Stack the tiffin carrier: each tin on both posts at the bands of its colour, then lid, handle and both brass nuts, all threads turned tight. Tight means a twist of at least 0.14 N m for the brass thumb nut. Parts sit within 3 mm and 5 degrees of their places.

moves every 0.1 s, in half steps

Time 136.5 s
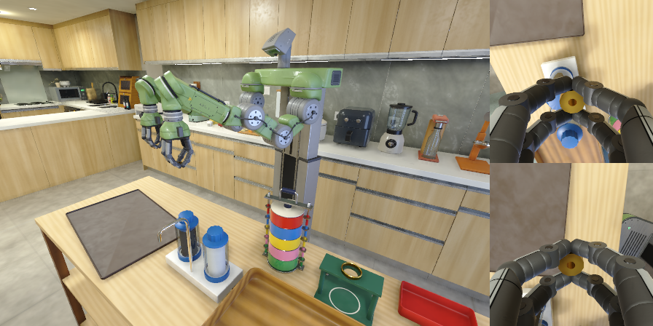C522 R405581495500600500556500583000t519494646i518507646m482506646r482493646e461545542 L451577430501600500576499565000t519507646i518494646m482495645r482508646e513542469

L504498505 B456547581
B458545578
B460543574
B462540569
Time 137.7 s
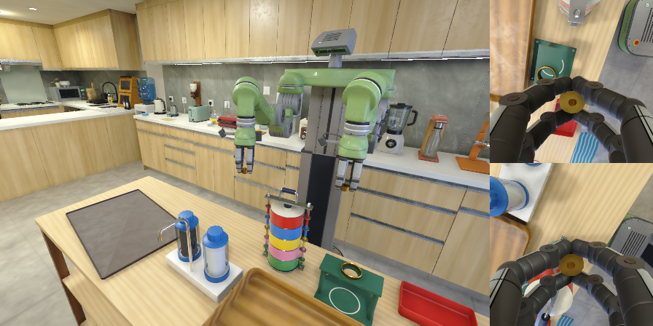C522 R502581431499600500513500599000t519494646i518507646m482506646r482493646e531545497 L573577394500600500539500592000t519507646i518494646m482495645r482508646e610542455

hold
hold
hold
hold
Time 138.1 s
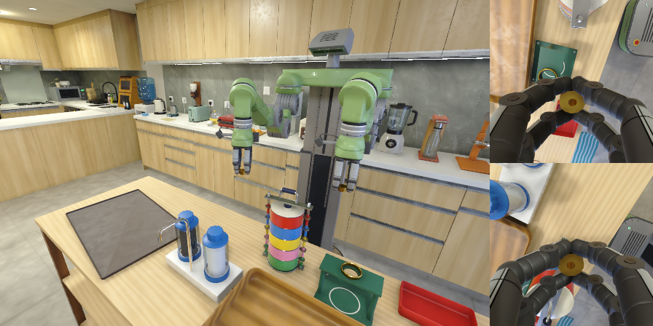C522 R500581431500600500513500599000t519494646i518507646m482506646r482493646e531545498 L571577393501600500539499592000t519507646i518494646m482495645r482508646e609542455

hold
R502498504
hold
hold
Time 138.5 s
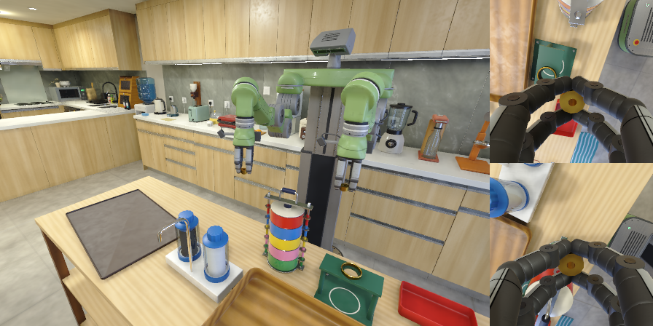C522 R501581431500600500513500599000t519494646i518507646m482506646r482493646e531545498 L572577394500600500539500592000t519507646i518494646m482495645r482508646e610542455

hold
R528500495 L501514506500496500500
R556502483500502500500 L496530512500492500500
R572504475 L473530528499480502500
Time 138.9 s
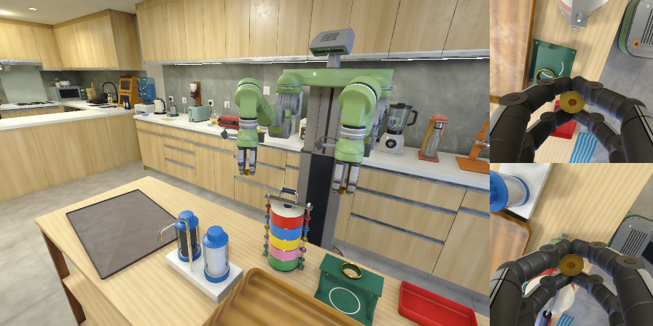C522 R506582429500600500514500599000t519494646i518507646m482506646r482493646e534546497 L571580394501600501537499593000t519507646i518494646m482495645r482508646e609545456

R574504472 L447518541499470502500
R574506472 L439512545500470500500
R571506472 L448508539500474500500
R562504475e526502477 L473504525
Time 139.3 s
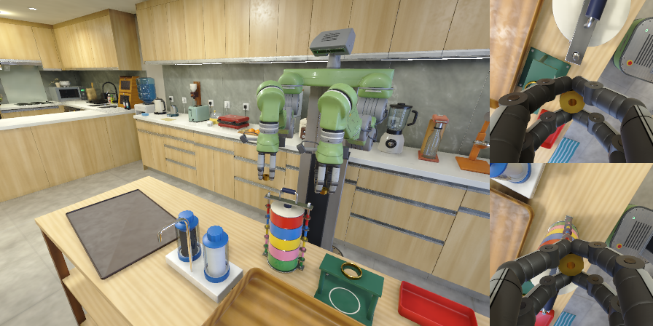C522 R522583422500600500514500599000t519494646i518507646m482506646r482493646e541547492 L560584402500600500517500599000t519507646i518494646m482495645r482508646e604549460

R550502481e520500482 L493500510500496500500
R531500490e511502488
Re502502494
hold
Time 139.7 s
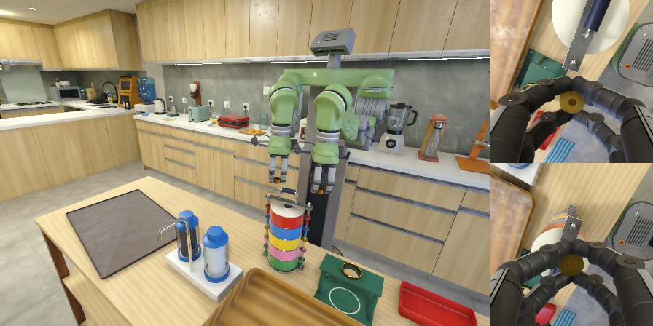C522 R529584419500600500514500599000t519494646i518507646m482506646r482493646e544547490 L559584403500600500515500599000t519507646i518494646m482495645r482508646e603549460

hold
hold
hold
R489506509 L487504508
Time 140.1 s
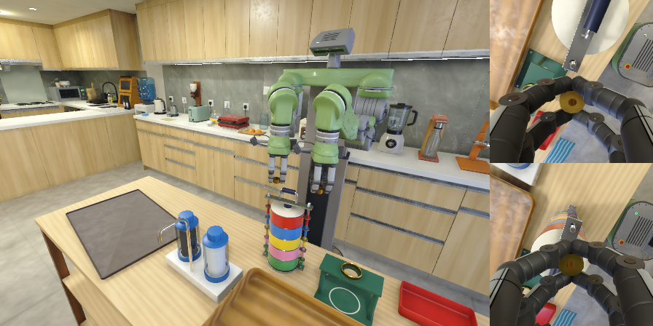C522 R528584419500600500514500599000t519494646i518507646m482506646r482493646e544547490 L558584403500600500515500599000t519507646i518494646m482495645r482508646e603549460

R475514511 L473512510e482504497
R472526512e487510501 L471524509500498500500e484514498
R479532509e492502501 L480530508e487524498
R490532507e494500501 L491532506e494528498
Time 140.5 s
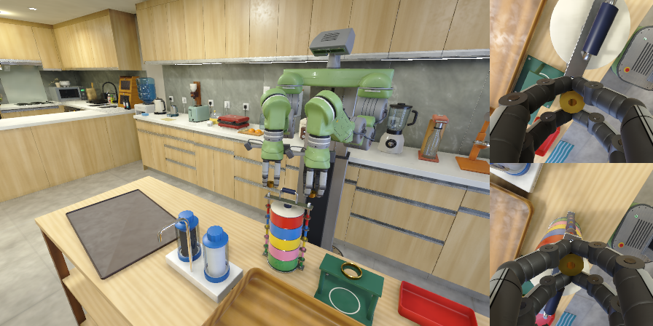C522 R523589420500600501514499599000t519494646i518507646m482506646r482493646e542549492 L553589404500600501514499599000t519507646i518494646m482495645r482508646e600552460

R499526504e498500499 L499526504499500502500e498524499
R504522505 L505520503e500518500
R504516505 L505516503e500512500
R502514504e498508496 L503514502e500510497
